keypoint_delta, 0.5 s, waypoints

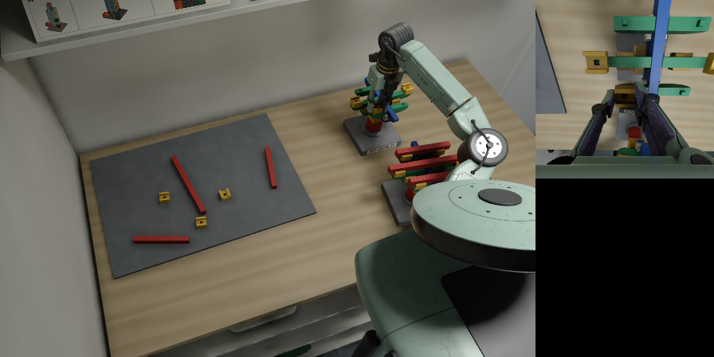R 343 1038 1017, 0 100 1, 94 0 34, 29. Base. Camera 1250, 1 81 58, 100 -1 0

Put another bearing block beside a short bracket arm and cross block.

R500507500526500509473500490 B500500500
